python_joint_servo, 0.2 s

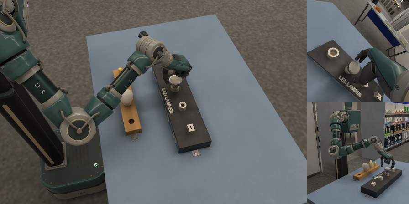R joints 25 31 -28 105 27 -76 20, 563 -138 120, 0 -1 -100, 97 23 0, 55, tips 10 10 124, 25 80 125, 7 80 125, -10 41 57, -22 41 52. Torso joints 781. Base. Camera 347 -770 874, 12 58 -81, 97 -23 -2
arm.servo_j([0.435, 0.540, -0.490, 1.831, 0.477, -1.321, 0.346])
arm.gripper.move(0.055)
arm.move_thumb(0.010, 0.010, 0.124)
arm.move_index(0.025, 0.080, 0.125)
arm.move_middle(0.007, 0.080, 0.125)
arm.move_ring(-0.010, 0.041, 0.057)
arm.move_little(-0.022, 0.041, 0.052)
torso.move(0.781)
base.move(0.000, 0.000, 0.000)

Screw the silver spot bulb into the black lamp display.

arm.servo_j([0.487, 0.675, -0.500, 1.818, 0.907, -1.249, -0.116])
arm.gripper.move(0.068)
arm.move_thumb(0.013, 0.005, 0.124)
arm.move_index(0.024, 0.088, 0.125)
arm.move_middle(0.007, 0.088, 0.125)
arm.move_ring(-0.010, 0.040, 0.062)
arm.move_little(-0.021, 0.039, 0.057)
